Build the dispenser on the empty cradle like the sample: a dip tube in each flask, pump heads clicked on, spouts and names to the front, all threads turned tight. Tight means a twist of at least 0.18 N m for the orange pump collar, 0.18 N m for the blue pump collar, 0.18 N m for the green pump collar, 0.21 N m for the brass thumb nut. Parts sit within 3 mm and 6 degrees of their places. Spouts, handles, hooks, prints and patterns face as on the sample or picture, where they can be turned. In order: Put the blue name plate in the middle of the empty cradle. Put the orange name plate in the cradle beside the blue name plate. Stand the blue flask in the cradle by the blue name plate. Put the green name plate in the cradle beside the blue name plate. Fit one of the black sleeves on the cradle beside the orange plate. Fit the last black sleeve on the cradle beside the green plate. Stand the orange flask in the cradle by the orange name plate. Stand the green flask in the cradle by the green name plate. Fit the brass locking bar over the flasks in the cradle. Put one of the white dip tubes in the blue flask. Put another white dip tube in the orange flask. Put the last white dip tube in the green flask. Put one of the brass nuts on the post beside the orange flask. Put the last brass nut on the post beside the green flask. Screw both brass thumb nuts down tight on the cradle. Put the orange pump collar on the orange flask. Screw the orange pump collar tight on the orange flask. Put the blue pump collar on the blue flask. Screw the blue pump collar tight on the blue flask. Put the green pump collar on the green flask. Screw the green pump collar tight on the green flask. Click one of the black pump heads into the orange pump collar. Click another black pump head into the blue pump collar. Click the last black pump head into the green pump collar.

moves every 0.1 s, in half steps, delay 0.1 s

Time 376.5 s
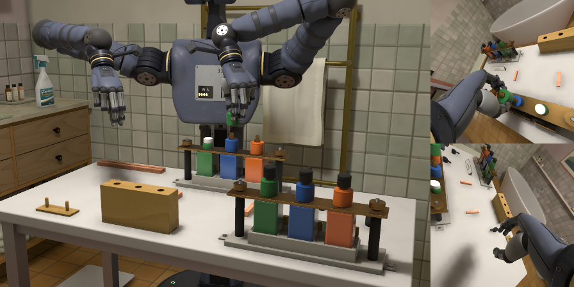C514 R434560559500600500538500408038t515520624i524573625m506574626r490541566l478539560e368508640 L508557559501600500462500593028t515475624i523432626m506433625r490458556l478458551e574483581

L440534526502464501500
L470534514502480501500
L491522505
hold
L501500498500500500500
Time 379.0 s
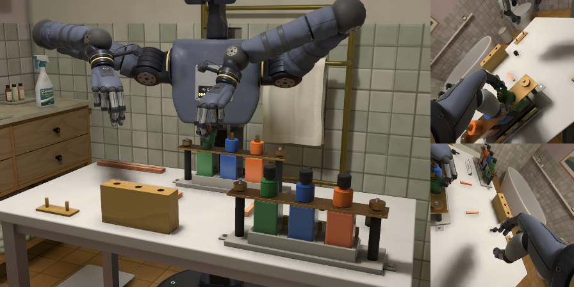C514 R434560559500600500538500408038t515520624i524573625m506574626r490541566l478539560e368508640 L494571566499600498563502578027t515474624i524432626m506433625r490457556l478458551e586495577

L501512498501564498500
L503514500501564498500e525518505
L503514500501562498500
L502512501501558498500
L502512501503562497500e510574475
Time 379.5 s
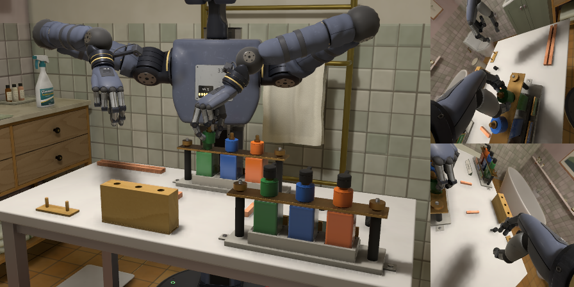C514 R434560559500600500538500408038t515520624i524573625m506574626r490541566l478539560e368508640 L494571566498600498595502530027t516475624i523432625m506434625r490457556l478458551e595500578

L503514500503570497500e508606465
L504514501504576498500e492614462
L504514501504586495500t499477493m500509497e469592462
L503514503502598494500e440564459
L503514503501604496500e424538461
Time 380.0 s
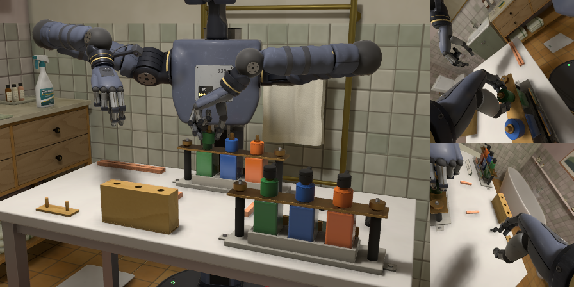C514 R434560559500600499538500407038t515520624i524573625m506574626r490541566l478539560e368508640 L494571565497600499594502465027t517474624i523432625m506434625r490457556l478458551e594523570

L506514502501606496500e415528465
L506514502501606496500e403518467
L503504500501606496500e399498475
L502502501501606496500t504479494i499514496m500512496e403488483
L502502501500604497500e408484489
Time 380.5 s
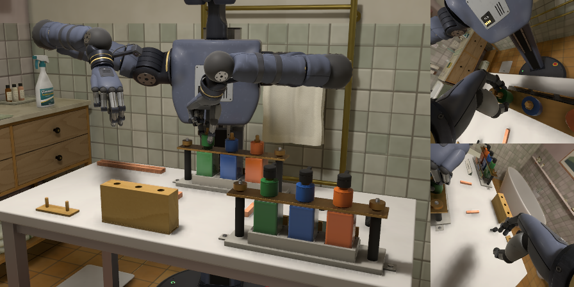C514 R434560559500600500538500407038t515520624i524573625m506574626r490541566l478539560e368508640 L494573565498600500524501403026t512473624i523432625m506432625r490457556l478458551e572529562

L502502501500606497500e412462498
L502502501498604496500t505478493e417436507
L502502501498588496500e435430514
L502502501501566496500
L503502500501538496500e475484505
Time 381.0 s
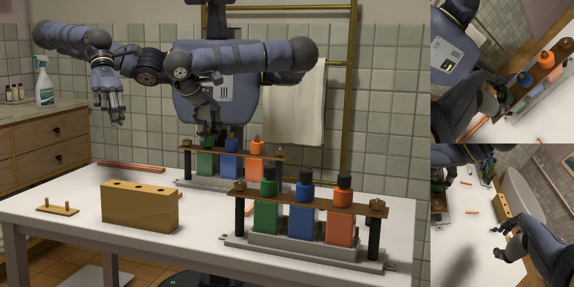C514 R433560559500600500538500408038t515520624i524573625m506574626r490541566l478539560e368508640 L494573565499600501437500422026t513474624i525433625m506433625r490457556l478458551e551517562

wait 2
Lt505477493m500510496
Lt504481495i498510497m500508497
Lt501493499i499504499m500503499
L503502500500498500500t500501500i500499500m500499500
L503502500500494500500t500502500i500498500m500498500
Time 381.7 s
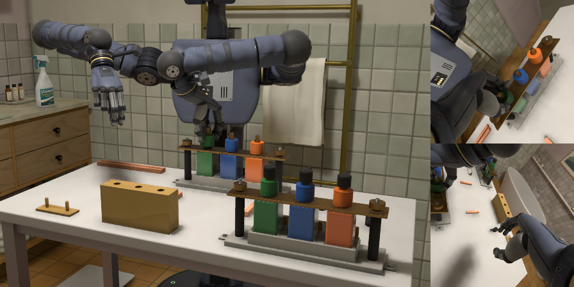C514 R434560559500600500538500408038t515520624i524573625m506574626r490541566l478539560e368508640 L494573565500600501425501434027t513475624i524433625m506433625r490457556l478458551e548515563

L503502500500488497500t500503500i500497500m500497500
L502500501500470497500t500504500i500496500m500496500
L502500501500452497500t501505500i500494500m500494500r500501502l500501503
L502498501500430500500t502503500r500502506e540500499
L502498501500410500500t502501500m501498500r500501505l501502506
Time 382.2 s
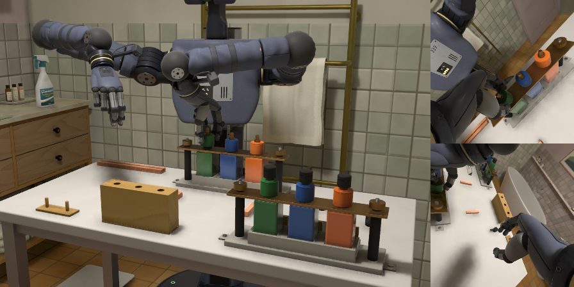C514 R434560559500600500538500408038t515520624i524573625m506574626r490541566l478539560e368508640 L494573565501600501441501419037t513480624i525428625m506428625r490457556l478459551e551516562

L502498501500400500500i499499500r500501503e574494504
L502500501500398500500r500502503l500500503
L502498501500398500500r500502503l500500502e584486514
L502498501500400500500r500501503l500500502
L500498500499400502500e583474529
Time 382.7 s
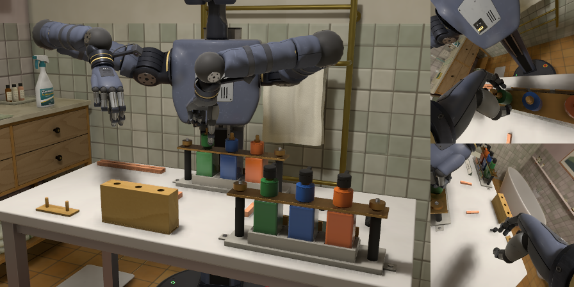C514 R434560559500600500538500408038t515520624i524573625m506574626r490541566l478539560e368508640 L494573565501600501528500404041t515481624i524425625m506426625r490461563l478460558e570514564

L500500500499400502500r500499502
L502498501500398500500e568452543
L500498503500398500500
L500498503497402500500e517406555
L497500503497408500500
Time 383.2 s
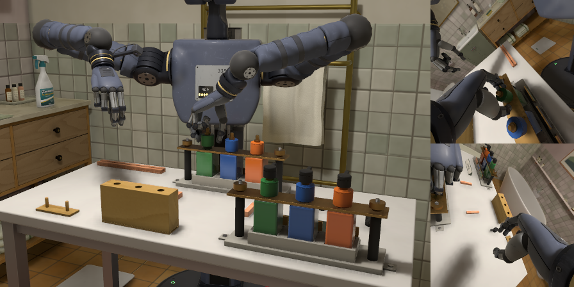C514 R434560559500600500538500408038t515520624i524573625m506574626r490541566l478539560e368508640 L494573565501600501594499467041t515481624i524425625m507426625r490460566l478460559e589503574

L497498503499432502500e452384559
L499498502502462501500
L500498497500478500500
L501500496500482500500
L500500500500484500500
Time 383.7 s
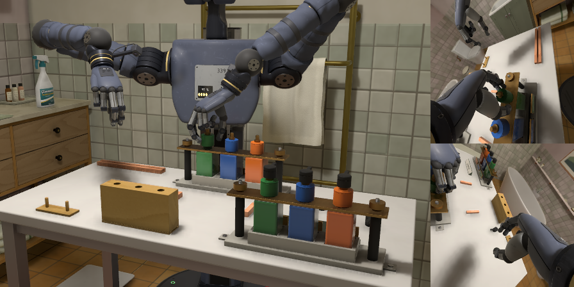C514 R433560559500600500538500407038t515520624i524573625m506574626r490541566l478539560e368508640 L494573566500600500598499521041t515481624i524425625m507426625r490460566l478460559e581479586

L499500502500484500500
L499498502500484500500
L500500500500484500500e463470527
L503502500498482499500e471478520
L502500501498482499500e481486513
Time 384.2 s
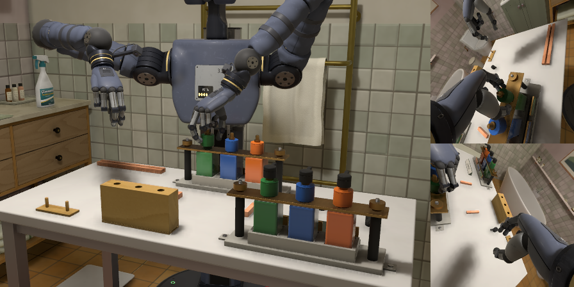C514 R434560559500600500538500408038t515520624i524573625m506574626r490541566l478539560e368508640 L494573566500600501593500536041t515481624i524425625m507426625r490460566l478460559e571470593

L500498500500482500500e487490510
L499500502502484501500e489494507
L499502502500474500500e524518483
L500500500500458500500
L501498496499446502500
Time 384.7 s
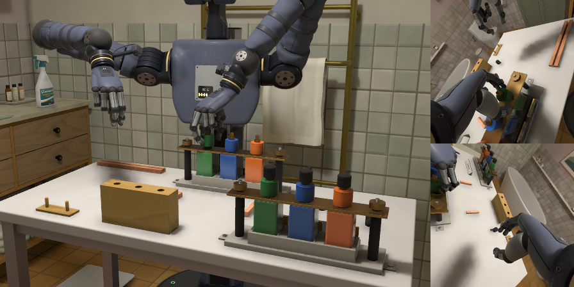C514 R433560559500600500538500408038t515520624i524573625m506574626r490541566l478539560e368508640 L494573566501600500585499552041t515481624i524425625m507426625r490460566l478460559e570469594

L501498498499442502500
L499500502500428500500e469510478
L497500500501410498500
L497500500500400500500e421504480
L500500500498398499500e432536457
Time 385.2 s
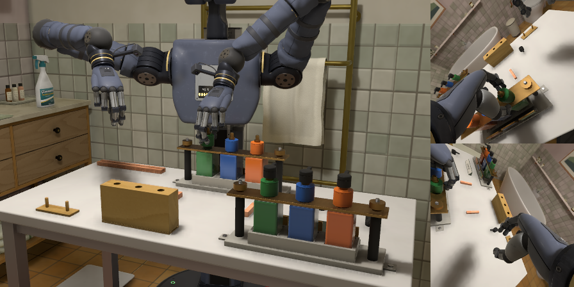C514 R434559559500600500538500408038t515520624i524573625m506574626r490541566l478539560e368508640 L494573566500600501537500593041t515481624i524425625m507426625r490460566l478460559e567474587

L503502500500398500500e444564439
L503502500501400498500e439552455
L502502501501416498500
L500500503501436498500
L499498502500464500500
